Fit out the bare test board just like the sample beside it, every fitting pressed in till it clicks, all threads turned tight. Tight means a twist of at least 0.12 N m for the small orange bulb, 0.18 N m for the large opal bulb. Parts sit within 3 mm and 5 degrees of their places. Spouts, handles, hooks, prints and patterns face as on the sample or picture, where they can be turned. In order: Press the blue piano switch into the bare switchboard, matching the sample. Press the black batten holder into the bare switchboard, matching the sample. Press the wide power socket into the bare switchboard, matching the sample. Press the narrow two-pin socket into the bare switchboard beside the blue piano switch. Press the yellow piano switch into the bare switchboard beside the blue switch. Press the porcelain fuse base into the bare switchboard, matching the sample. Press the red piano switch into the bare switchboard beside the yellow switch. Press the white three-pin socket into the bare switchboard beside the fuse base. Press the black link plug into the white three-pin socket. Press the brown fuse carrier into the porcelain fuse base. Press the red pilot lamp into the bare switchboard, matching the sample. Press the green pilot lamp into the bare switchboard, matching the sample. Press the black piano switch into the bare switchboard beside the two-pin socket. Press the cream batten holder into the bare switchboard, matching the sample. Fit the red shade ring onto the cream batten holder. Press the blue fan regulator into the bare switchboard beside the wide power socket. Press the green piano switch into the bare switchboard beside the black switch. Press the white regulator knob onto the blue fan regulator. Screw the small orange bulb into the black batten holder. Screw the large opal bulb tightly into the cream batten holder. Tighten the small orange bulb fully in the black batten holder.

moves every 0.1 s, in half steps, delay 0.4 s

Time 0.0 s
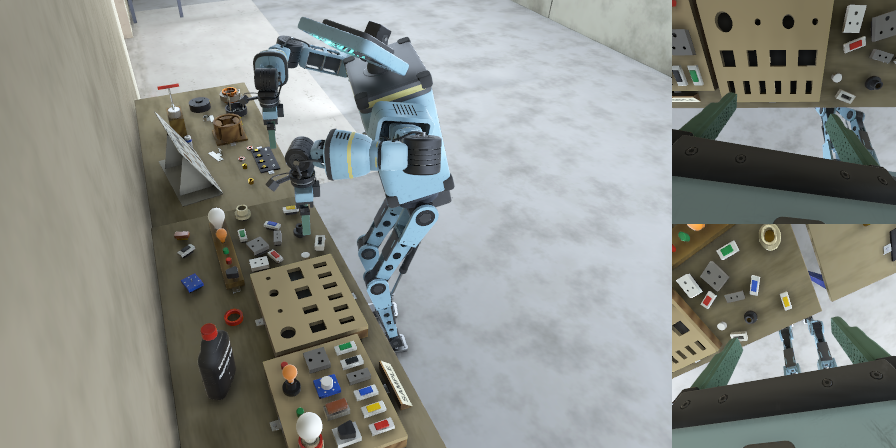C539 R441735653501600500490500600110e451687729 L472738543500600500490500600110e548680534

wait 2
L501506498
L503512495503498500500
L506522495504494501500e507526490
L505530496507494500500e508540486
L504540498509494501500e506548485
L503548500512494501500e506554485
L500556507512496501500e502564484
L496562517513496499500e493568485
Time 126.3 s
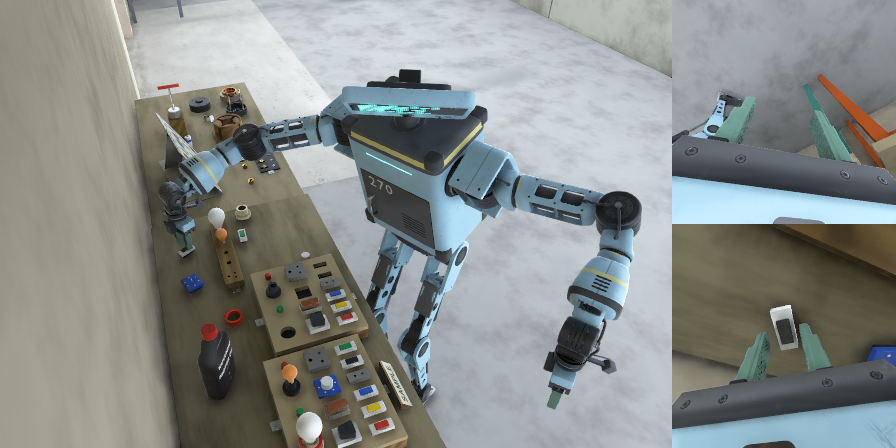C539 R361809596500600500578500437038e423729635 L626794435500600500448500414068e661701493

R500504500
hold
R500500500500502500462
R500500500
hold
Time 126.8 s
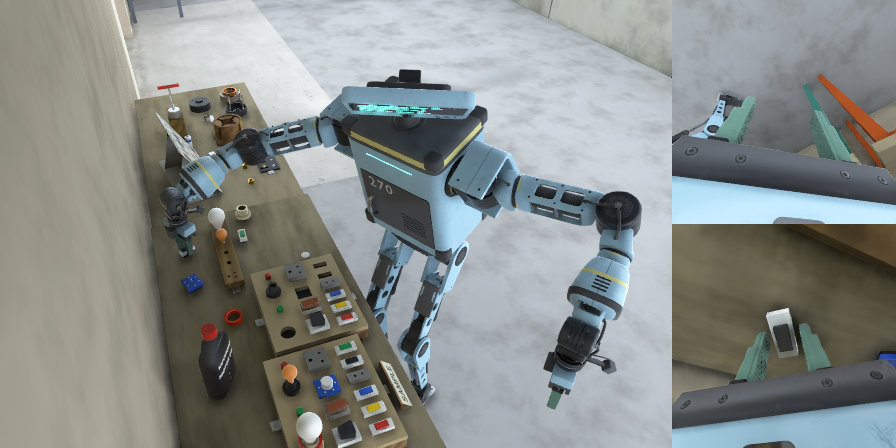C539 R361813596500600500578500437038e423731633 L626794435500600500448500414068e660701493

hold
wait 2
R510484497
R523466492500502500500
R552458483498506499500
R576460476500510497500e505478562
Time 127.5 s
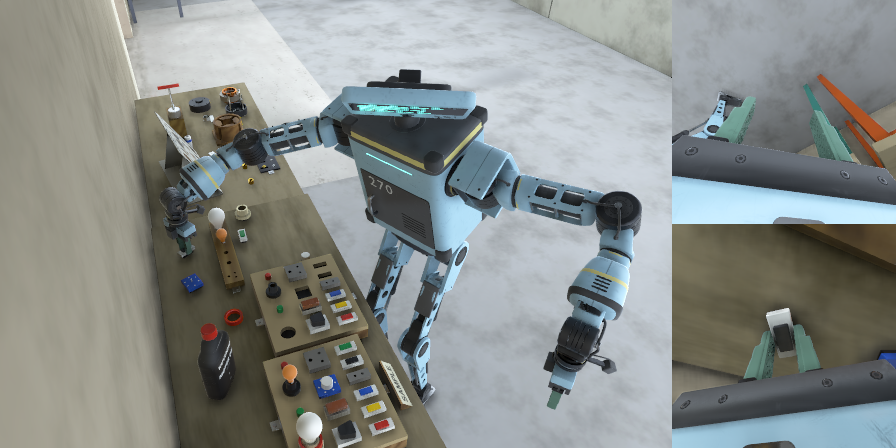C539 R361813596500600500577500436025e423731633 L626794435500600500448500414068e660701493

R591464469501512498500
R596468465500514500500
R600474463498514499500
R601476464498512499500
R601478464500512497500
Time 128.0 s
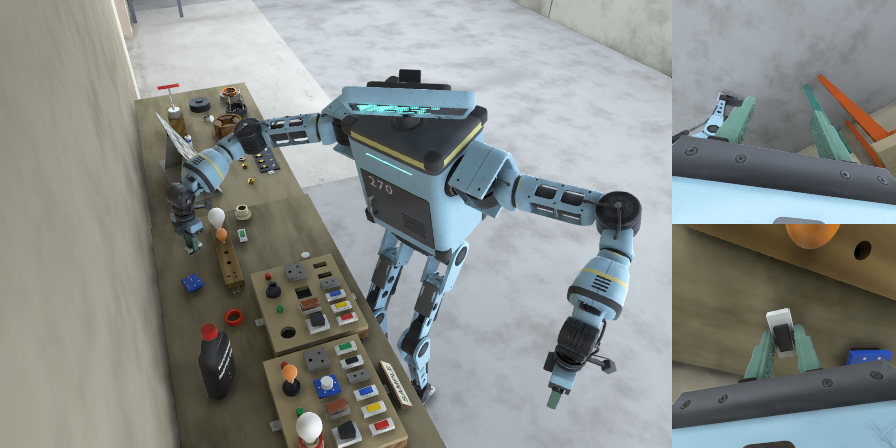C539 R374804592500600500574500433025e424724647 L626794435500600500448500414068e661700493

R601480464500514497500
R601482464501514498500
R601484464500512500500
R603486462500512500500e494498481
R603488465500514497500e492498473
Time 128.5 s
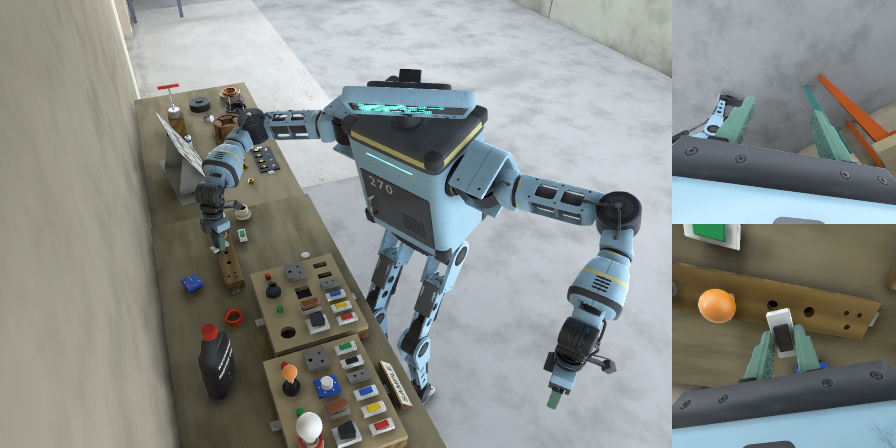C539 R401797583500600500565500424025e425722653 L626794435500600500448500414068e661700493

R603488465500514497500
R604490464500514500500
R601492464500514500500
R603494465501514498500
R601496464501514498500e497512429
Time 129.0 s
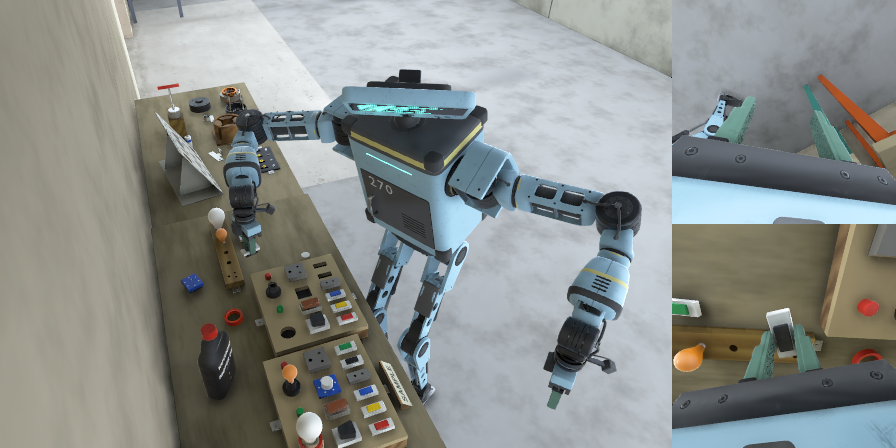C539 R428793573501600500555500417025e423722648 L626794435500600500448500414068e660701493

R603498462498512499500e501514422
R604500464498512499500e506520416
R603504465500514500500e512526410
R596512468500514500500e518528412
R587518471498512499500
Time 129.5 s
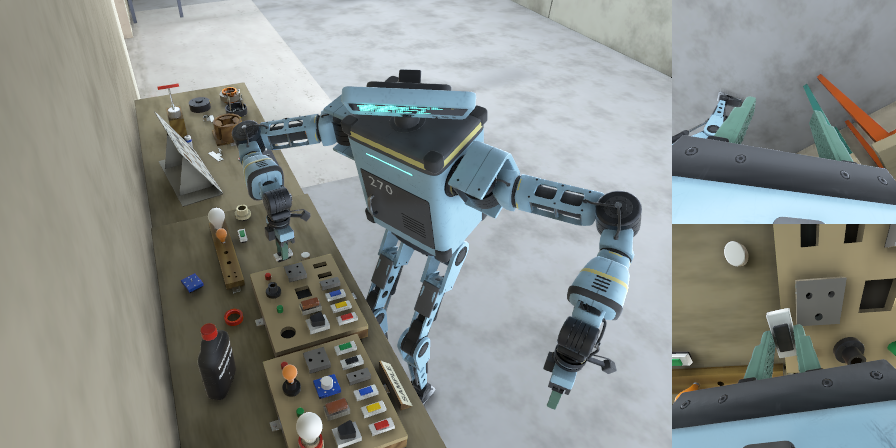C539 R459791563500600500544500410025e422726630 L626794435500600500448500414068e661700493

R561528480501508498500
R534528487
R512520496
R503506500
R500500500
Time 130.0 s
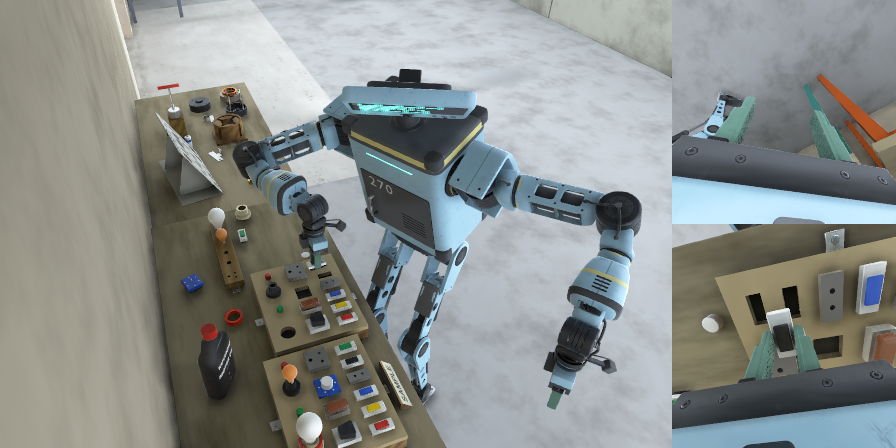C539 R481794555500600500534500406025e427734609 L626794435500600500448500414068e660701493

hold
hold
R500506503500502500500
R500514503
R500518503
R500520500
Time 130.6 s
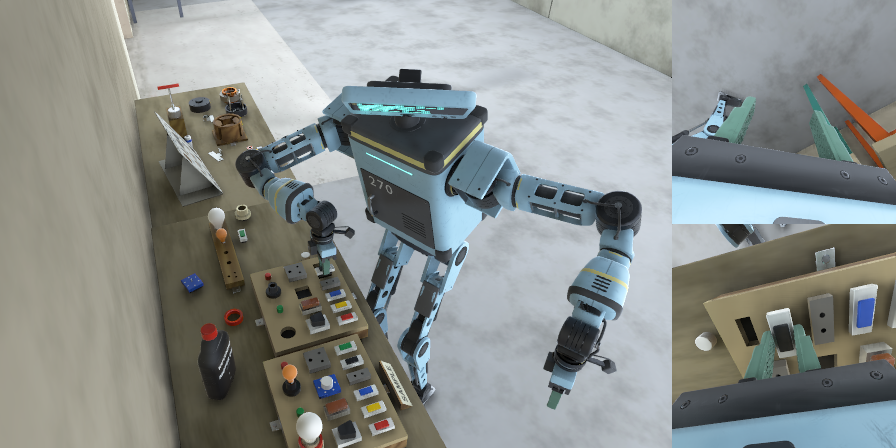C539 R484798554501600500533500406025e428736608 L626794435500600500448500414068e661700493

R500520500
R500522500
R500520500
R500524500
R500526500
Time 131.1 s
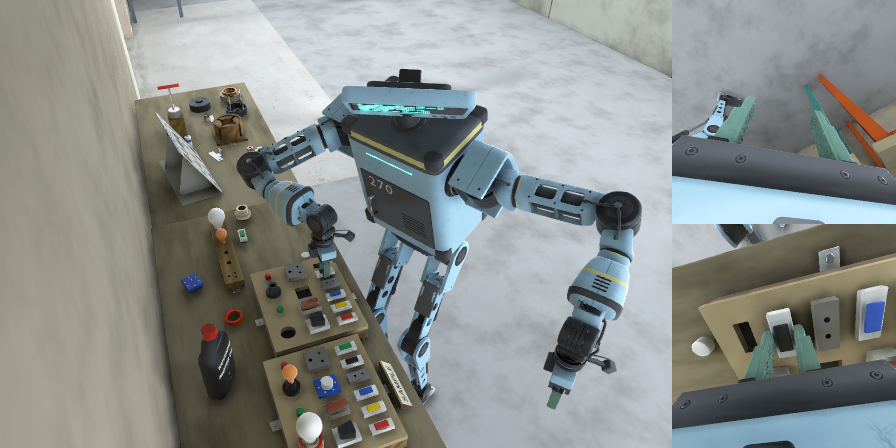C539 R484802555501600500532500405025e429738608 L626794435500600500448500414068e661700493

hold
hold
hold
R500512500
R500500500
R500496500
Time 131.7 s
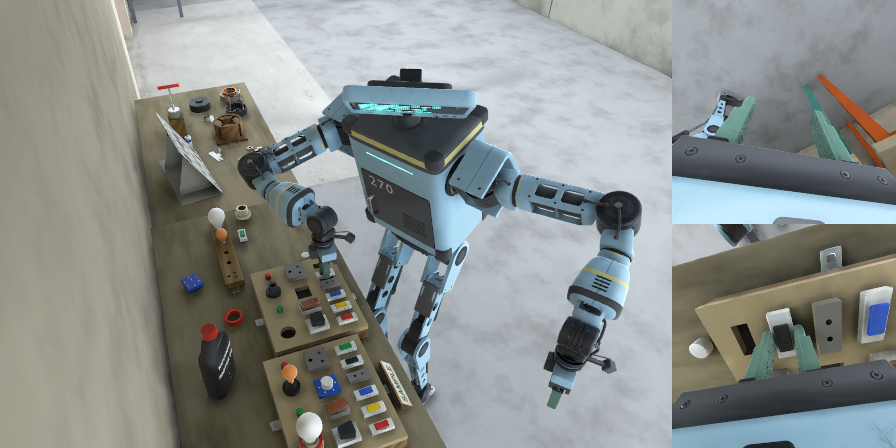C539 R484803555500600500533500405025e429739608 L626794436500600500448500414068e660701493

hold
hold
hold
R500500500500500500500
hold
hold
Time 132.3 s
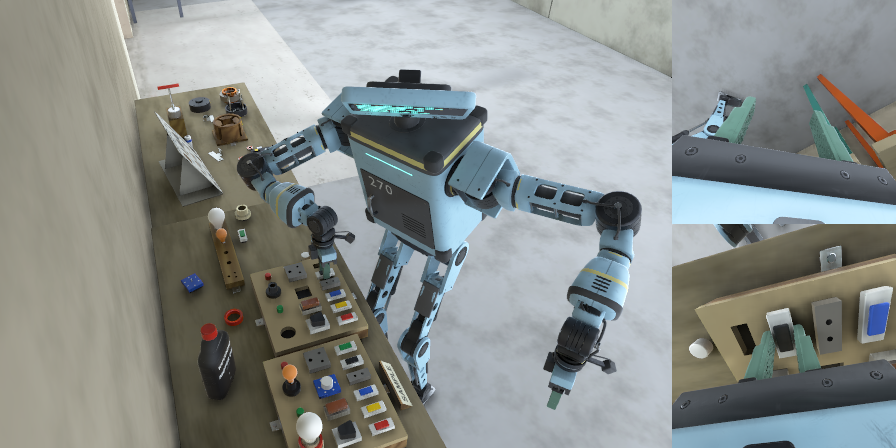C539 R484803555500600500533500405025e429739608 L626794435500600500448500414068e661700493

hold
R500500500500500500510
R500500500500500500509
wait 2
R500500500
R500484500
R498464503
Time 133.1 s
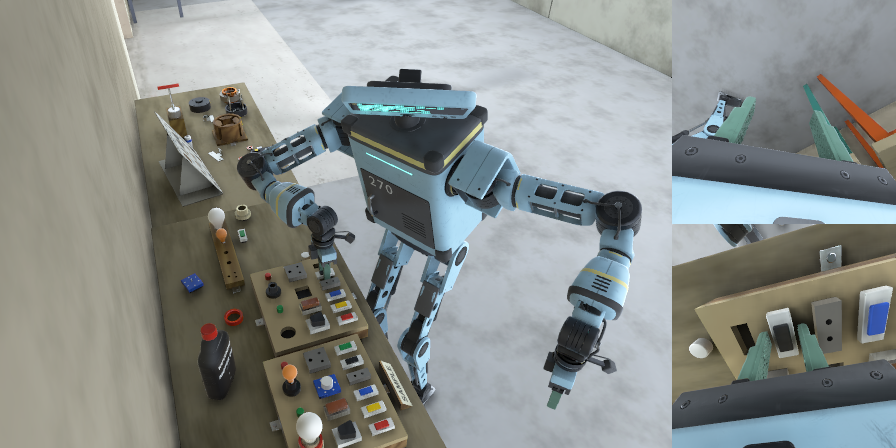C539 R484803555500600500533500405034e429739608 L626794435500600500448500414068e661700493

R486448517
R471444538500500500539
R451458559
R438480574
R432496579e484472623
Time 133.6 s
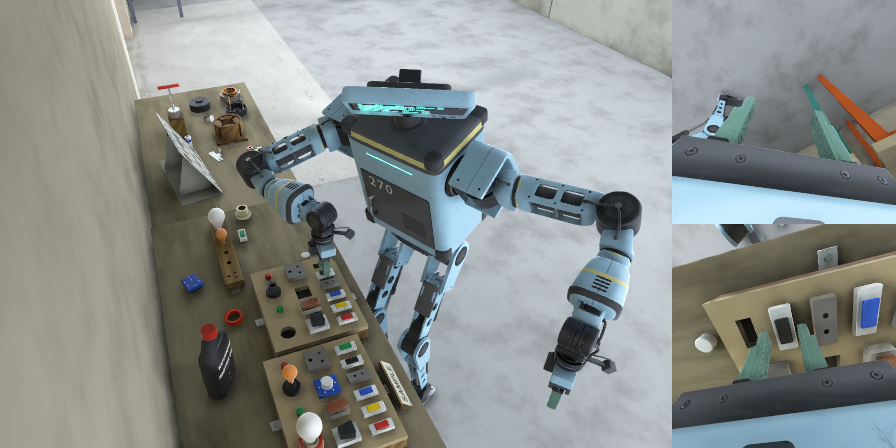C539 R483796556500600500533500405034e427735610 L626794435500600500448500414068e661700493

R431506581e496472627
R431508581e507474628
R431510583e519474626
R432510582
R432508582
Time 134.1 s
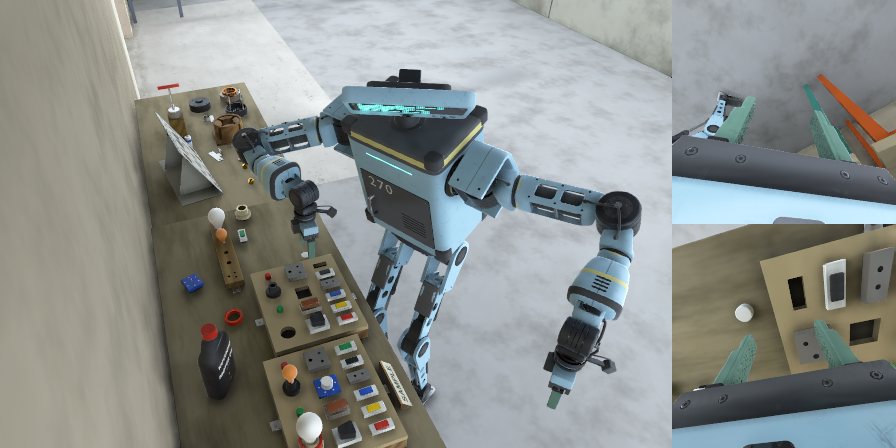C539 R465791577500600500533500405073e423727638 L626794435500600500448500414068e661700493

R432508582
R431510581
R431510581
R431508581
R431508581
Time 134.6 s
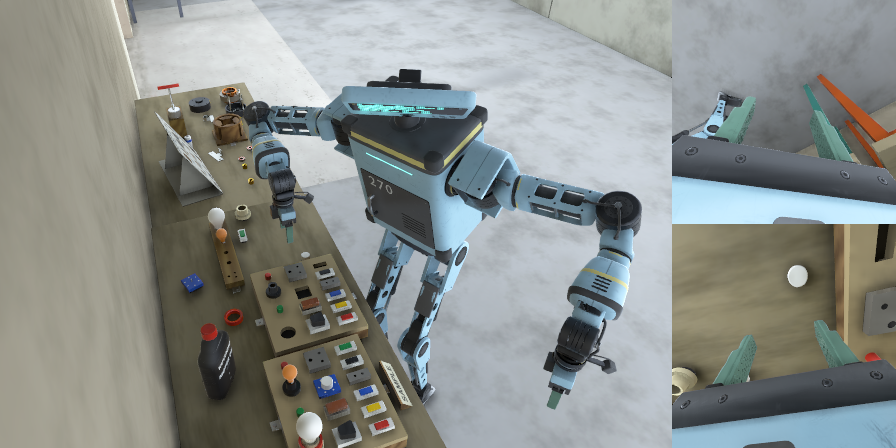C539 R446793599501600500533499405073e431720670 L626794435500600500448500414068e661700493

R432510582
R432510582
R431508581e538488537
R432508579
R433510580
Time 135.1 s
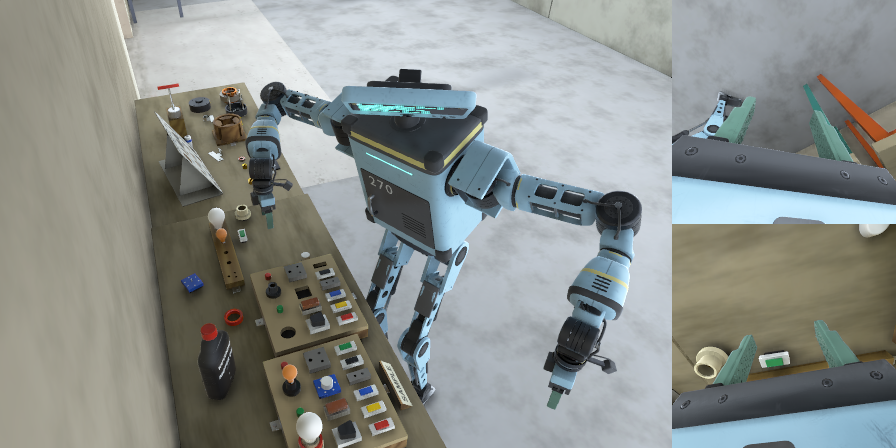C539 R428796621501600500532499405073e445713689 L626794435500600500448500414068e661700493

R436512577
R441516569
R456520552
R472522532
R488516514
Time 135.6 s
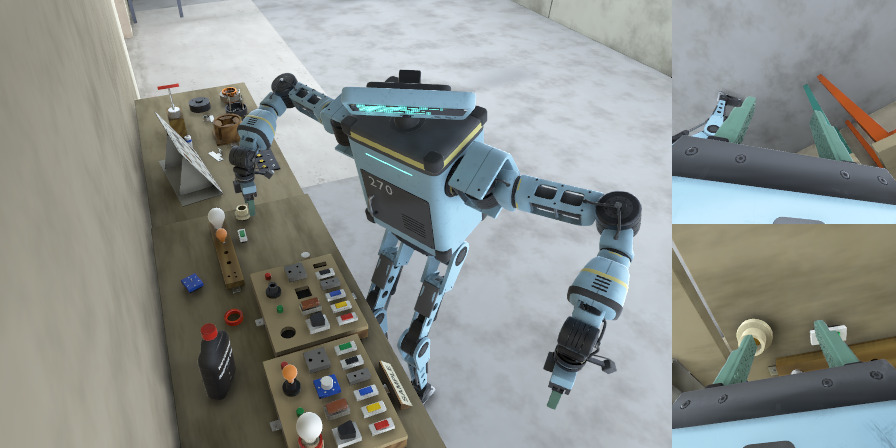C539 R412798640501600499532499405073e453710696 L626794435500600500448500414068e660701493

R497506505
hold
hold
R498512499
R498524496
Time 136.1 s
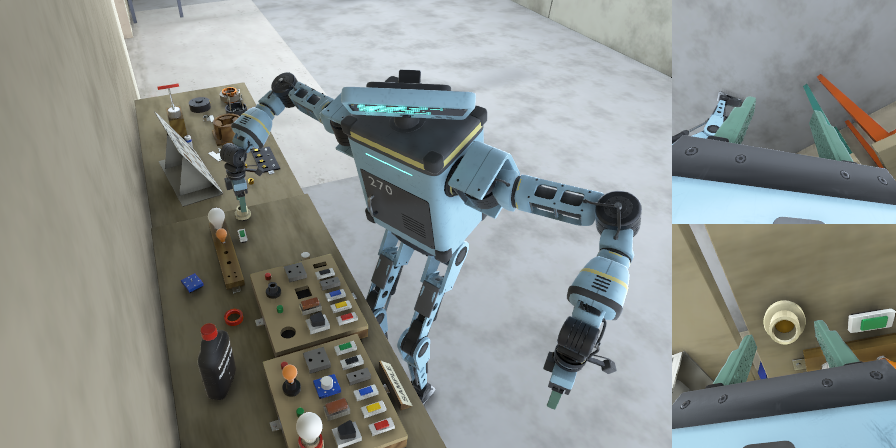C539 R405802648500600499532499405073e452710696 L626794435500600500448500414068e660701493

R498534496
R498538499
R500534500
R500526500
R500514500
hold
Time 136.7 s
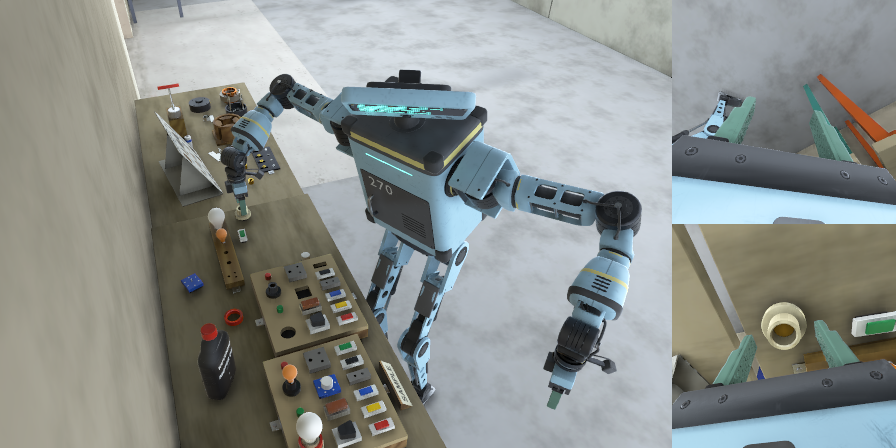C539 R404808647500600499532499405073e449711693 L626794435500600500448500414068e660701493

hold
R500500500500500500460
R500500500500500500460
R500500500500500500460
R500500500500500500490
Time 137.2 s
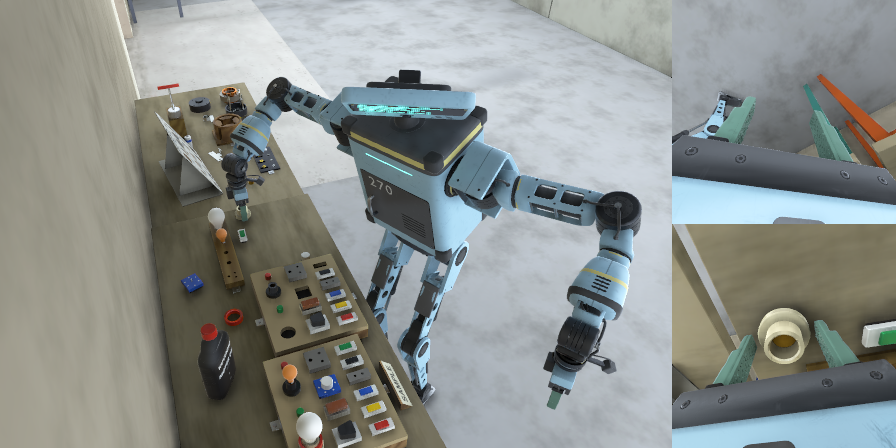C539 R404812647500600499532499405073e448712692 L626794435500600500448500414068e660701493

R500500500500500500490
R500500500500500500490
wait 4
R503482492
R508462479
R516448453
R524444429
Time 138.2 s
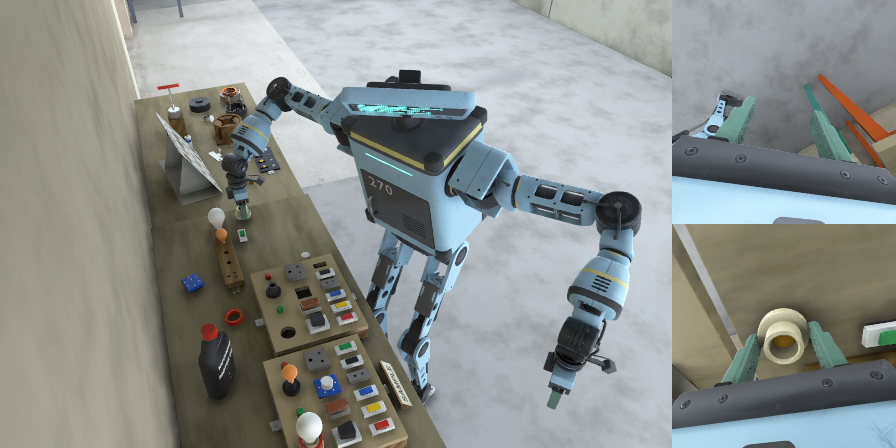C539 R404812647500600499532499405060e448712692 L626794435500600500448500414068e660701493

R528446412
R532454407
R534458404
R534462404
R534466404
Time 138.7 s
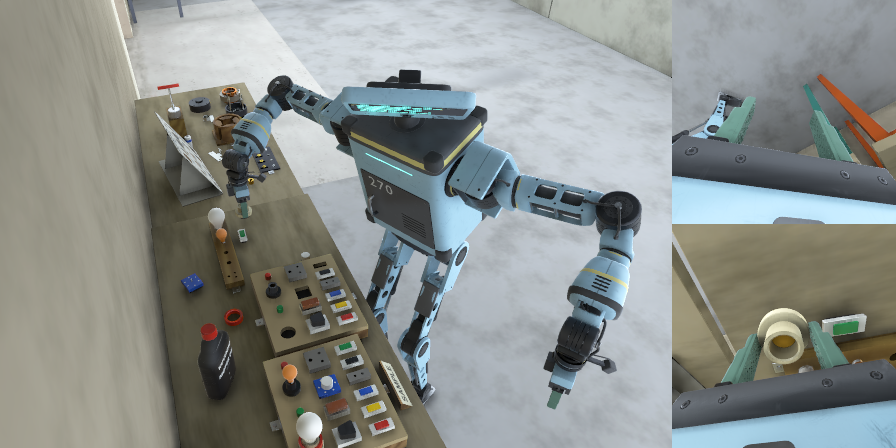C539 R409800633500600500532500405060e447711692 L626794435500600500448500414068e660701493

R535468402
R536470401e453510432
R536472401
R536474398
R537482399500500497500
